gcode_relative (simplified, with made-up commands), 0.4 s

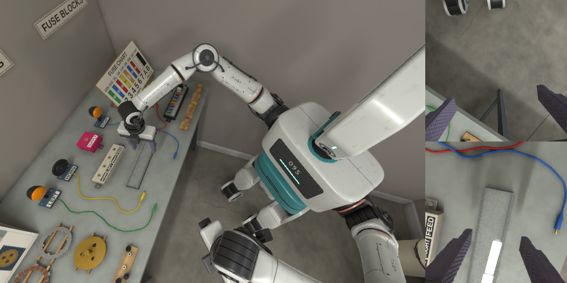R 527 -415 86, -1 0 -100, -78 63 1, 75. L 486 77 264, 0 0 -100, 0 100 0, 128. Base. Camera 557 29 881, -35 -37 -86, -85 51 13

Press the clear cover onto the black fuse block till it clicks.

T1 G91 G1 X36.6 Y32.9 Z-8.4 A-0.3 B-0.1 C-1.9 S75.3
